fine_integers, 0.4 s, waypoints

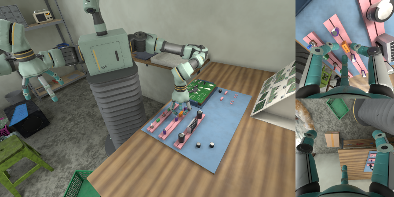R 354 -282 318, 0 0 -100, 0 100 0, 142, tips 0 -82 147, 71 41 147, -71 41 147. L 428 308 53, 0 0 -100, 84 54 0, 34, tips 0 25 147, 21 -13 147, -22 -13 146. Base. Camera 996 19 624, -79 16 -59, 28 95 -12
35423,-28179,31792,3,-31393,-22,14210,0,-8183,14668,7070,4081,14674,-7071,4081,14674,42845,30765,5342,-14988,-27587,-47,3392,0,2506,14683,2137,-1262,14651,-2158,-1262,14648,0,0,0

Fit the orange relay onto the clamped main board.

35403,-28126,31810,2,-31403,-24,14210,0,-8180,14669,7067,4080,14675,-7068,4079,14675,42845,30765,4142,-14994,-27593,-52,3312,0,2579,14665,2157,-1259,14626,-2126,-1263,14644,-9,-7,1
